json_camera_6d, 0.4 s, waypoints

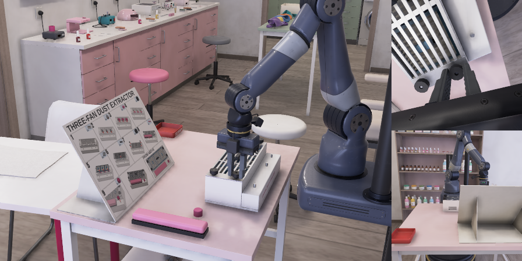R 117 121 1397, -2 93 36, 88 19 -44, 23. Base. Camera 718, 2 -94 -35
{"arm": {"position": [0.117, 0.121, 1.397], "rotation": [0.479, -0.303, 0.824, 0.878, 0.186, -0.442], "gripper": 0.023}, "base": [0.000, 0.000, 0.000]}

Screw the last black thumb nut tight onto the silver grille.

{"arm": {"position": [0.119, 0.122, 1.398], "rotation": [0.983, -0.047, 0.175, 0.180, 0.355, -0.917], "gripper": 0.013}, "base": [0.000, 0.000, -0.001]}
